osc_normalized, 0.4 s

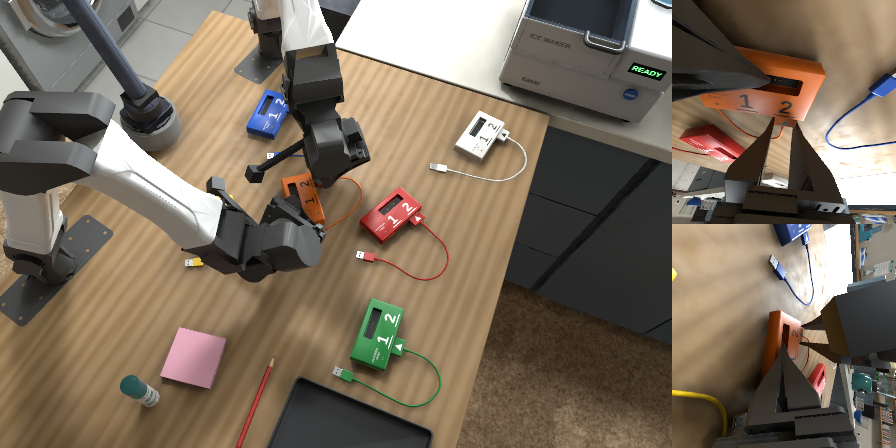R 314 10 904, -3 85 -52, 10 52 85, 0. L 332 79 898, 21 24 -95, -73 68 1, 25. Camera 622 -347 1680, -25 41 -88, 84 55 2

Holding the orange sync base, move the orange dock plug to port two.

[0.003, 0.000, -0.003, -0.004, -0.002, -0.003, 1.00, -0.009, 0.000, 0.001, 0.003, 0.007, -0.003, 0.47]
